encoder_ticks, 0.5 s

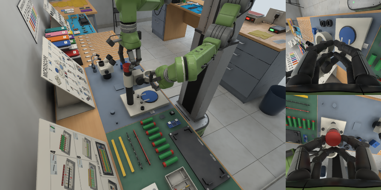R joints -37 32 40 31 134 128 -109, 533 147 254, 0 0 -100, 18 -98 0, 32, tips 18 -24 146, 18 24 146, -18 6 145, -18 -3 146. L joints 27 -8 38 68 160 152 12, 436 201 170, -1 -71 -71, 1 71 -71, 0, tips 19 7 146, 18 -6 146, -18 -7 146, -18 6 146. Torso joints 835. Base. Camera 724 672 614, -31 -65 -70, -90 43 0
1623,2410,2502,2396,3577,3500,813,32,18,-24,146,18,24,146,-18,6,145,-18,-3,146,2353,1953,2482,2821,3866,3781,2179,0,19,7,146,18,-6,146,-18,-7,146,-18,6,146,835,0,0,2048

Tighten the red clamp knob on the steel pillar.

1611,2508,2341,2463,3566,3513,1500,18,19,3,134,18,-15,127,-18,-29,121,-18,33,119,2352,1954,2481,2820,3867,3780,2180,0,19,4,145,18,-3,144,-18,-4,144,-18,3,144,835,0,0,2048
